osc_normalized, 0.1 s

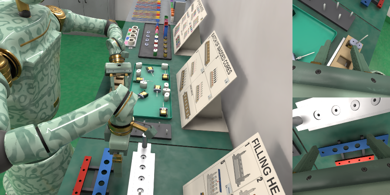R 508 -355 100, 0 0 -100, 0 -100 0, 110. L 448 3 84, 20 -73 -65, -94 -33 9, 46. Base. Camera 581 -816 678, -2 80 -60, 100 6 5

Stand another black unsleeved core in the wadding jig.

[0.000, 0.000, 0.000, 0.000, 0.000, 0.000, -1.00, 0.048, 0.000, -0.003, 0.073, 0.067, 0.166, 0.16, 0.000, 0.000, 0.000]
